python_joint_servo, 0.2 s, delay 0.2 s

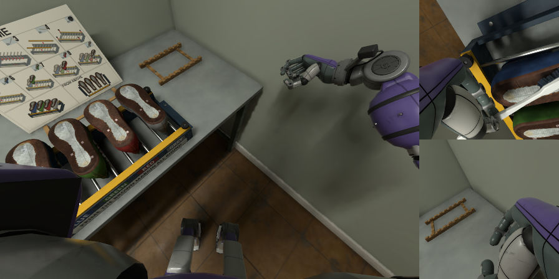R joints 53 50 -27 90 98 -53 20, 544 -182 192, -13 81 -57, 99 12 -5, 13, tips 17 27 107, 17 67 108, 6 44 74, -10 40 66. L joints -52 29 73 110 116 -95 120, 118 442 180, 76 -60 -27, 47 21 85, 0, tips 14 -37 124, 20 -51 125, 3 -53 125, -13 -54 122. Torso joints 468. Base. Head 6 63. Camera 132 6 535, 45 5 -89, 10 -100 0
right.servo_j([0.921, 0.869, -0.477, 1.565, 1.716, -0.929, 0.349])
right.gripper.move(0.013)
right.move_thumb(0.017, 0.027, 0.107)
right.move_index(0.017, 0.067, 0.108)
right.move_middle(0.006, 0.044, 0.074)
right.move_ring(-0.010, 0.040, 0.066)
left.servo_j([-0.913, 0.507, 1.271, 1.917, 2.024, -1.651, 2.099])
left.gripper.move(0.000)
left.move_thumb(0.014, -0.037, 0.124)
left.move_index(0.020, -0.051, 0.125)
left.move_middle(0.003, -0.053, 0.125)
left.move_ring(-0.013, -0.054, 0.122)
torso.move(0.468)
base.move(0.000, 0.000, 0.000)
head.move(0.100, 1.099)

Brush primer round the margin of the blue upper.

left.servo_j([-0.973, 0.325, 1.289, 2.077, 2.022, -1.664, 2.069])
left.move_thumb(0.019, -0.072, 0.105)
left.move_index(0.019, -0.031, 0.114)
left.move_middle(0.004, -0.045, 0.120)
left.move_ring(-0.012, -0.049, 0.120)
head.move(0.100, 1.098)
